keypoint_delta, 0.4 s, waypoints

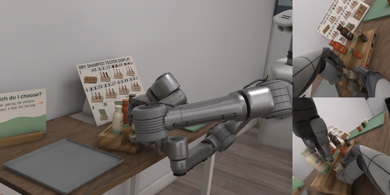R -5 616 1486, -93 28 26, 27 0 96, 11, tips 16 32 134, 16 70 135, 7 49 68, -11 46 60. L -6 554 1489, -26 96 -12, 64 8 -76, 11, tips 16 -36 134, 26 -65 136, 6 -62 135, -11 -47 60. Base. Camera 1497, 2 28 96, 100 -7 0

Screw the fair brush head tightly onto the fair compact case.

R500500500503500511497501490t500515495i502486496m500500500r500500500 L498506498491498509505500492t499489497i498508497m501502499r500501500
